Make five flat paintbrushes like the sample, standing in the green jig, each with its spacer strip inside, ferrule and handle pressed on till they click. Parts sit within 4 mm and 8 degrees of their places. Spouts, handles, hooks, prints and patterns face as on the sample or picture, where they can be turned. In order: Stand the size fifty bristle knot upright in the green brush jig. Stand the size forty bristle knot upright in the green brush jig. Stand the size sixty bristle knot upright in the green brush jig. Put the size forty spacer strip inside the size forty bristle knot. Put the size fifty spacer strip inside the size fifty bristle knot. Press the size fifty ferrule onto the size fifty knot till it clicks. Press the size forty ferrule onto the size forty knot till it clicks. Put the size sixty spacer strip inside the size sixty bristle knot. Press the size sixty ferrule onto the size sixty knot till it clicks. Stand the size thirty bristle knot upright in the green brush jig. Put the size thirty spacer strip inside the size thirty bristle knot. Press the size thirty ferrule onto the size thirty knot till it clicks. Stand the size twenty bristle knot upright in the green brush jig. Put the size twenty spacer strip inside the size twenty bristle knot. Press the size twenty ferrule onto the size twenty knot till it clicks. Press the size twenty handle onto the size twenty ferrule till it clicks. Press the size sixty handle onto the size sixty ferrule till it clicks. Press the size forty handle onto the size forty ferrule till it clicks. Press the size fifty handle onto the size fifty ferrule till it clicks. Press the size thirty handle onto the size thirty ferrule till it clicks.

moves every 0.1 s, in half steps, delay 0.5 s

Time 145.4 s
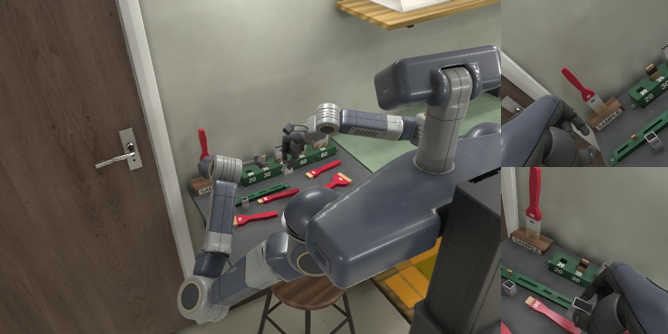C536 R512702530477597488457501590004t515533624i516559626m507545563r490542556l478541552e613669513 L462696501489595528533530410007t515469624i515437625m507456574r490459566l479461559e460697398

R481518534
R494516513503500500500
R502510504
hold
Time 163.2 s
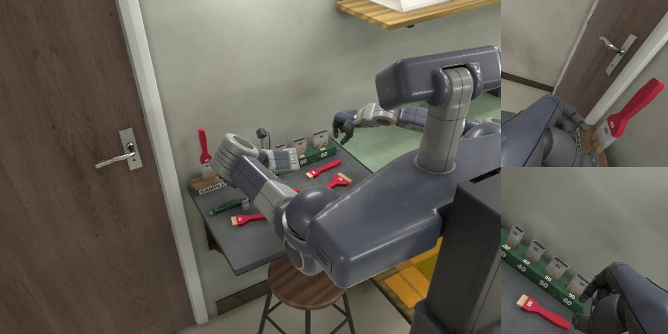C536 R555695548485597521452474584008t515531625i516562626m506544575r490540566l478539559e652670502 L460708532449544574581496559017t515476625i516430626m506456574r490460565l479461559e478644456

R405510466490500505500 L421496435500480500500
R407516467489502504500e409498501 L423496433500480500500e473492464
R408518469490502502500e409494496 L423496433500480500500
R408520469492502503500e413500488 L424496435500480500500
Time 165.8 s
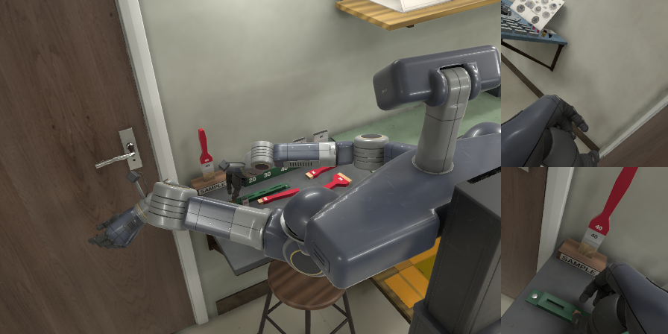C536 R468723519477597489458500591008t515531625i516562626m506544575r490540566l478539559e571673496 L377707464413544523524496597017t515476625i516430626m506456574r490460566l479461559e449644418

R506516500
R504520498502500501500t500505500i500496500
R504516498t500506500i500495500
R503508497t500506500i500494500
Rt500505500i501494500
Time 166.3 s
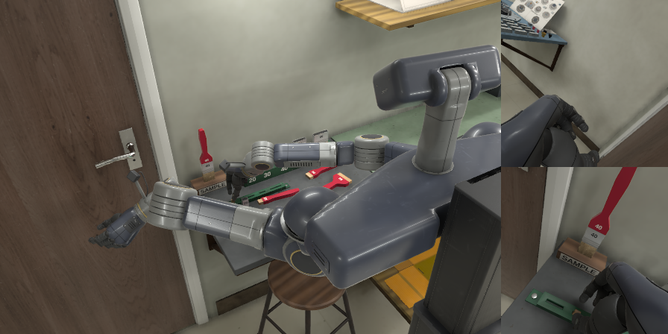C536 R468724519477597489458500591008t515531625i516562626m506544575r490540566l478539559e571674496 L377707464413544523524496597017t515476625i516430626m506456574r490460566l479461559e449644418

R504500498t500505500i501494500
Rt500505500i501494500
Rt500502499i500496499
Rt500506497i501492497m500500498r500500499l501500499
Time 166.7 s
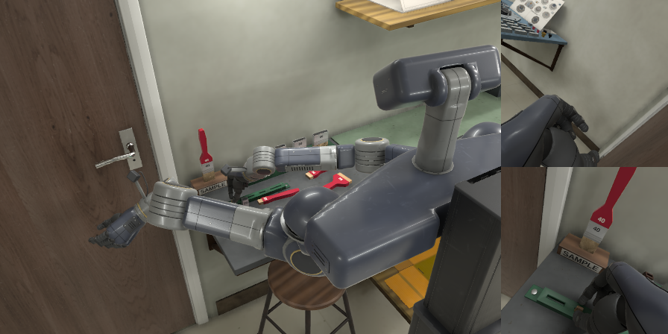C536 R468728519476597489457500591001t515535625i516558626m506543575r490540566l478539559e572676496 L377707464413544523524496597017t515476625i516430626m506456574r490460566l479461559e449644418

Rt501512495i502490496m500500497r500500497l501500497 L503498500
Rt502515495i502491496m500500497
Ri501492496m500500497r500500497l500500497
R503494497t501512496i501494497m500500497r500500497
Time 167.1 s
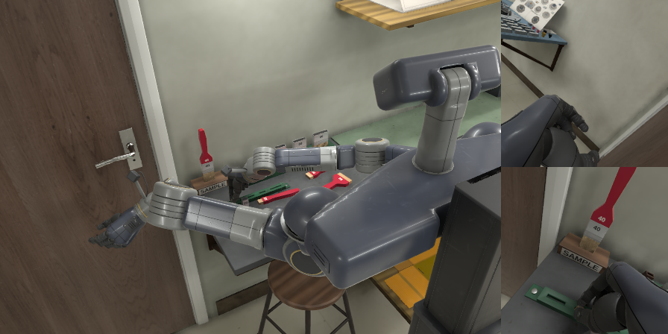C536 R468728519476597489457500591000t515539625i516554626m506543575r490540566l478539559e572676496 L377707464413544523524496597017t515476625i516430626m506456574r490460566l479461559e449644418

R501486498t501510497i501495498m500500497l500500498
R503470503i501496498m500500497r500500497l500501498
R506450511t501509497i500497498m500500497l500501498e501474511
R513436527m500500497r500501498l500501498e507468516
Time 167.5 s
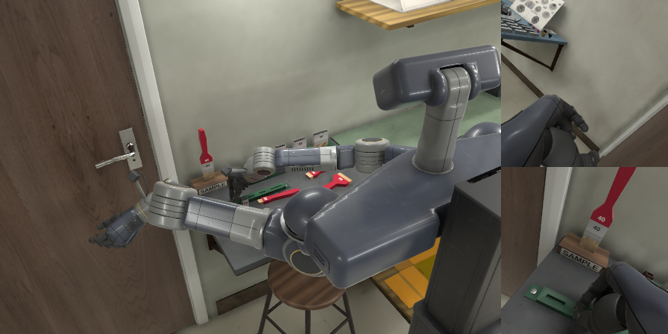C536 R468728519476597489458500591000t515537625i517551625m506544572r490540563l479540557e572676496 L377707464413544523524496597017t515476625i516430626m506456574r490460566l479461559e449644418

R520430544i500498498e510468519
R527436558t501509498m500501499r499501499e513470519
R529448570r499501499e514472517
R531462577t502508498
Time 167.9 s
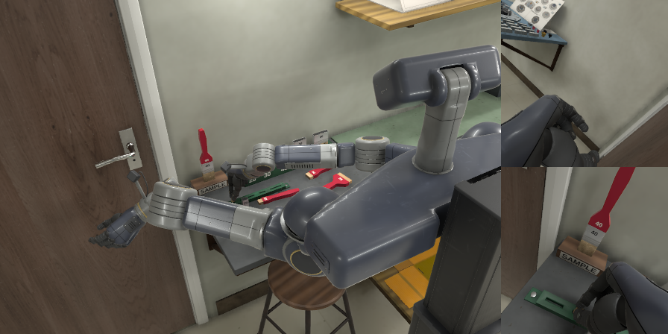C536 R469724519476597489458500591000t515537625i517551625m506544568r491540560l479540554e572675496 L377707464413544523524496597017t515476625i516430626m506456574r490460566l479461559e449644418

R535476582500498500500r500501500
R533492576i500498499l500500501
R529508562m500500501r500500501
R520514541
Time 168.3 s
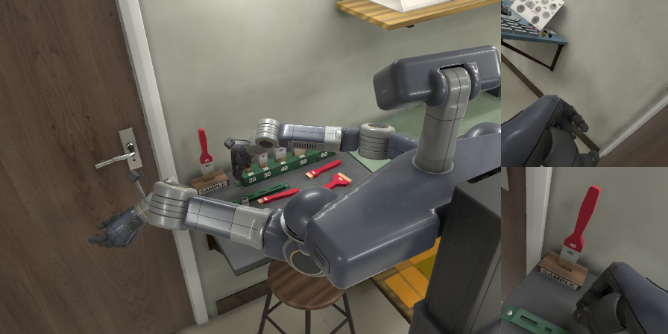C536 R473710530476597489458500591000t515537625i517551625m506544565r490541558l478541552e575668501 L377707464413544523524496597017t515476625i516430626m506456574r490460566l479461559e449644418

R511516520
R506510505
hold
hold
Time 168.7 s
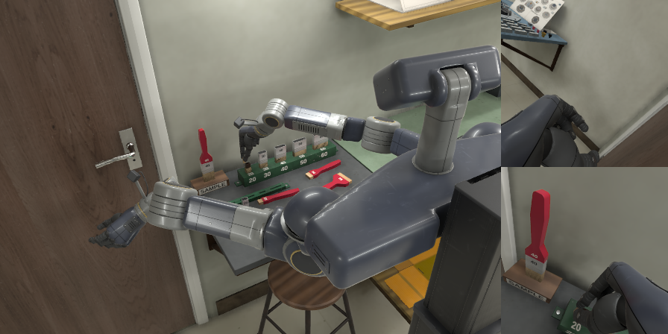C536 R479706547477597489457500590000t515537625i517551625m506545565r490542558l478541553e578665504 L377707464413544523524496597017t515476625i516430626m506456574r490460566l479461559e449645418

R501500498497500497500
R500504500493498496500
R501506498
R504508498
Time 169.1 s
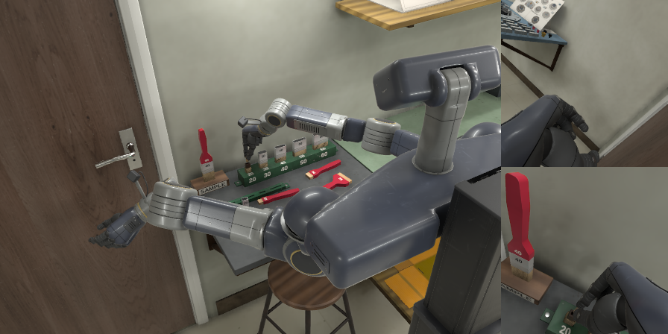C536 R481709552477597489457500590000t515537625i517551625m506545566r490542559l478541553e578666504 L377707464413544523524496597017t515476625i516430626m506456574r490460566l479461559e449645418

R504512498
R504514498
R504512498
R504510498
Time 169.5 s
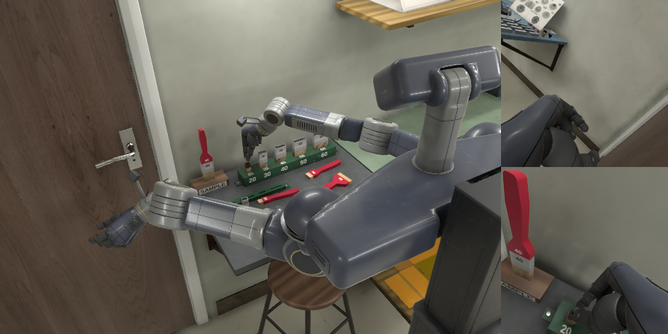C536 R481710552478597485456504590000t515537625i517551625m506545566r490542559l478541553e576665502 L377707464413544523524496597017t515476625i516430626m506456574r490460566l479461559e449644418

hold
hold
R504496498
R504492498
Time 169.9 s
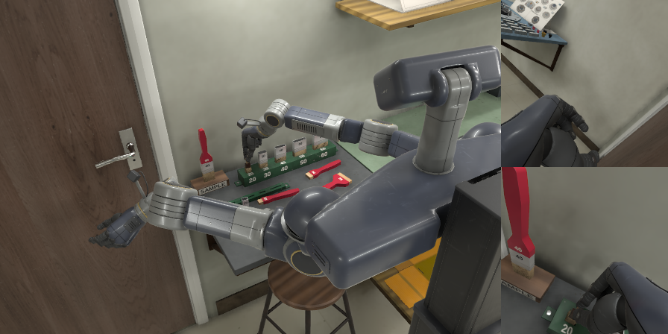C536 R481712552478597486456503590000t516536625i517551625m506545566r490542559l478541553e576666502 L377707464413544523524496597017t515476625i516430626m506456574r490460566l479461559e449644418

R503486497
R503482497
R503484497
R504490498
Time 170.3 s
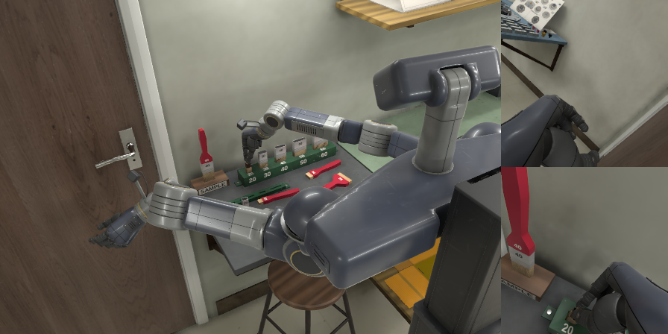C536 R481713552478597485456504590000t516536625i517551625m506545566r490542559l478541553e576666502 L377707464413544523524496597017t515476625i516430626m506456574r490460566l479461559e449645418

R504494498
hold
hold
hold
